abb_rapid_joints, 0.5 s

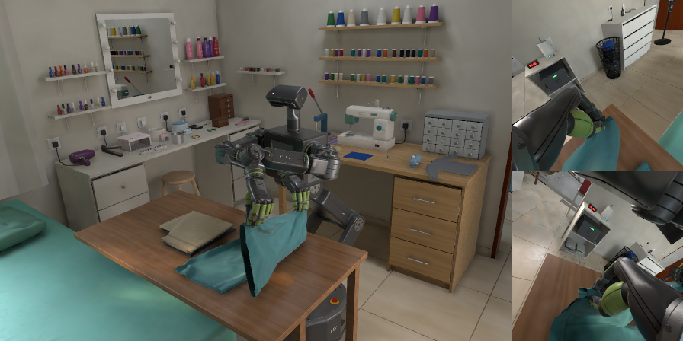R joints 93 -16 -87 95 -117 47 -140, 261 322 951, 3 26 -97, 12 96 26, 2, tips 14 30 124, 21 46 124, 2 47 126, -13 47 122, -27 49 109. L joints 108 47 -90 66 53 -95 101, 626 463 1068, 34 -1 -94, -12 -99 -3, 0, tips 14 -36 126, 21 -50 125, 5 -52 126, -13 -47 122, -28 -49 110. Torso joints 329. Base. Camera 1270 1388 1644, -56 -76 -34, -79 60 -5
T_ROB_R: MoveAbsJ [93.2,-15.8,-87.3,94.9,-117.2,47.2,-140.4], vmax, fine, tool0;
T_ROB_R: g_MoveTo 2.1;
T_ROB_R: Set_thumb [14.2,29.8,123.7];
T_ROB_R: Set_index [20.9,46.4,124.3];
T_ROB_R: Set_middle [2.1,47.5,125.6];
T_ROB_R: Set_ring [-12.7,47.5,122.0];
T_ROB_R: Set_little [-27.4,49.0,109.5];
T_ROB_L: MoveAbsJ [107.7,46.8,-89.6,65.9,53.2,-95.4,101.0], vmax, fine, tool0;
T_ROB_L: g_MoveTo 0.0;
T_ROB_L: Set_thumb [14.1,-36.3,126.0];
T_ROB_L: Set_index [20.7,-49.8,125.3];
T_ROB_L: Set_middle [4.5,-51.6,125.9];
T_ROB_L: Set_ring [-12.7,-47.0,122.1];
T_ROB_L: Set_little [-28.1,-49.2,109.5];
Set_torso [329.1];
Set_base [0.0,0.0,0.0];

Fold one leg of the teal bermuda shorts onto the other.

T_ROB_R: MoveAbsJ [93.3,-15.8,-87.3,94.9,-117.2,47.3,-140.3], vmax, fine, tool0;
T_ROB_R: g_MoveTo 0.0;
T_ROB_R: Set_thumb [18.0,56.8,113.5];
T_ROB_R: Set_index [19.1,32.2,117.5];
T_ROB_R: Set_middle [4.7,39.5,120.8];
T_ROB_R: Set_ring [-12.7,47.3,121.9];
T_ROB_R: Set_little [-27.6,49.1,109.4];
T_ROB_L: Set_thumb [16.2,-56.4,120.0];
T_ROB_L: Set_index [19.9,-40.4,121.6];
T_ROB_L: Set_middle [4.0,-47.7,123.5];
T_ROB_L: Set_ring [-12.7,-47.7,121.6];
T_ROB_L: Set_little [-28.0,-49.1,109.5];
Set_base [0.1,-0.1,0.0];
